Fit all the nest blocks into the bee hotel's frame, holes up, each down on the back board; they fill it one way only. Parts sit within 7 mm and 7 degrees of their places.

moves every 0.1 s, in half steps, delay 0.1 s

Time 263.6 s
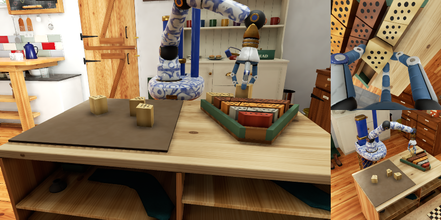C518 R577543459485598485525518595045t500444647i515510647m484510647e523453511

R499500502498498499500
R496500503497498501500
R495502506495496502500
R496504507
R498506504
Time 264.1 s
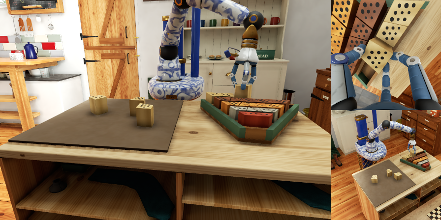C518 R576543460485597482522521595045t500444647i515510647m484510647e522451512

R500508500
R500508500
R500506504
R499504506
R500504504
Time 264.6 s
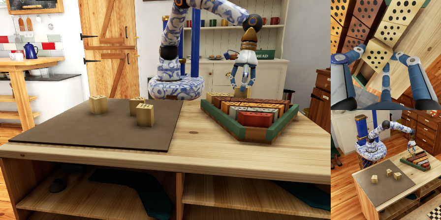C518 R576545460485597482522521595045t500444647i515510647m484510647e522452512

R500504500502500501500
R499506497507500499500
R496508494508500497500
R496508494508500497500
R497508496508500497500
